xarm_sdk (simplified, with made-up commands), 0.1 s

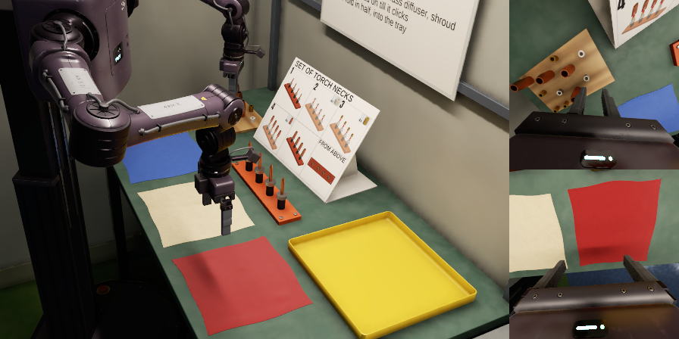R 400 -242 161, 0 0 -100, 49 -87 0, 110. L 358 463 137, 0 0 -100, -10 -99 0, 28. Base. Camera 550 -1287 970, -5 84 -54, 100 8 3
right.set_servo_cartesian([399.6, -242.5, 161.4, -180.0, -0.1, 29.1])
right.set_gripper_position(850)
left.set_servo_cartesian([358.0, 463.0, 137.4, -179.9, 0.2, -5.8])
left.set_gripper_position(220)
base.move(0.0, 0.0, 0.0)

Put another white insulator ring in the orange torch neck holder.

right.set_servo_cartesian([399.6, -242.3, 161.4, -180.0, -0.1, 29.1])
left.set_servo_cartesian([354.2, 485.4, 112.4, -179.7, 0.2, -5.7])
